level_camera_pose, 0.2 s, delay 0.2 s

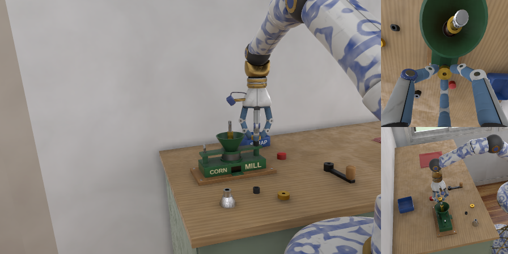R 188 255 890, -5 100 -1, 17 2 98, 27, tips 0 -21 147, 18 11 147, -19 11 147. Base. Camera 369, -2 23 97, 100 8 0
R547564472495600499517502598027t500500500i500500500m500500500 B500500500

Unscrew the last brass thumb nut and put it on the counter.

R547563472495600498590505543035t500497499i504502500m496502500
